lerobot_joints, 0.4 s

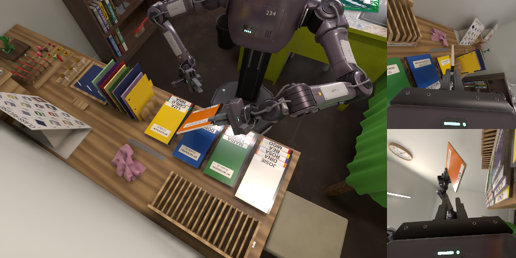R joints 23 69 -96 109 73 42 -30, 379 -178 120, 58 68 44, 33 30 -90, 20. L joints 76 33 -56 86 -61 13 -60, 598 -26 275, 21 -83 -51, -47 -55 70, 6. Torso joints 624. Base. Camera 929 99 950, -37 -23 -90, -40 92 -8
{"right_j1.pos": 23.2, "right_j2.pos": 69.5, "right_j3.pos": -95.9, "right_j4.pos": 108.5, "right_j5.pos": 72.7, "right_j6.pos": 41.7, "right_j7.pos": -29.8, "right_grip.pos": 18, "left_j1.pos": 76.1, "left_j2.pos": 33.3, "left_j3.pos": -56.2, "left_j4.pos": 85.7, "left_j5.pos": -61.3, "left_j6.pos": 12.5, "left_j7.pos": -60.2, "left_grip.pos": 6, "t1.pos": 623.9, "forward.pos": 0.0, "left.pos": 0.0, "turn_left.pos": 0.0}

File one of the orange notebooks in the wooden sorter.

{"right_j1.pos": 18.4, "right_j2.pos": 77.2, "right_j3.pos": -97.3, "right_j4.pos": 106.4, "right_j5.pos": 73.5, "right_j6.pos": 38.9, "right_j7.pos": -25.8, "right_grip.pos": 18, "left_j1.pos": 75.4, "left_j2.pos": 38.1, "left_j3.pos": -57.3, "left_j4.pos": 96.6, "left_j5.pos": -56.2, "left_j6.pos": -4.7, "left_j7.pos": -58.7, "left_grip.pos": 0, "t1.pos": 623.9, "forward.pos": 0.0, "left.pos": 0.1, "turn_left.pos": 0.0}
